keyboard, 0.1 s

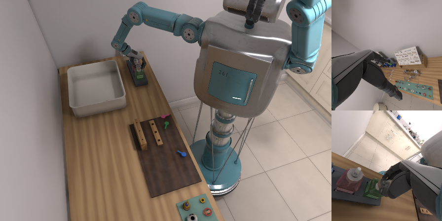R -182 1003 1282, 0 100 0, 100 0 -1, 26, tips 15 27 124, 24 68 125, 6 68 125. L 214 266 556, -9 98 -16, 46 19 87, 96, tips 15 12 123, 21 -106 124, 4 -106 125. Base. Camera 1133, 0 75 66, 100 0 0

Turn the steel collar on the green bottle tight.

R> s1 e10 x15 thumb 0 -1 1 index 1 1 0 middle 0 1 1
